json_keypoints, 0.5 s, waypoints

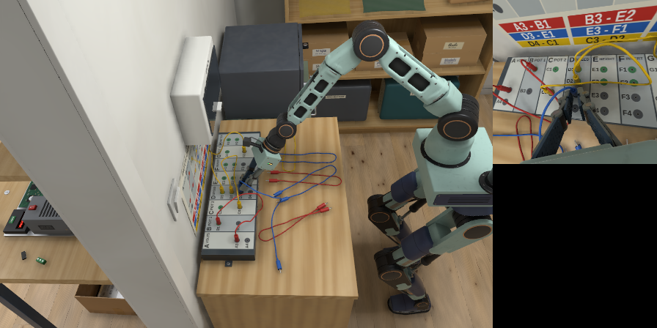R 688 41 845, 55 20 -81, 31 -95 -2, 12. Base. Camera 506 942 2005, 12 -65 -75, -99 -7 -10
{"arm": {"points": [622.0, 17.8, 942.2, 682.7, 56.6, 845.0, 692.9, 26.0, 844.4]}, "base": [0.0, 0.0, 0.000]}

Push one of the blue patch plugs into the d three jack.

{"arm": {"points": [621.6, 15.9, 923.6, 682.5, 48.9, 825.1, 688.8, 29.9, 824.6]}, "base": [-0.1, -0.2, 0.000]}
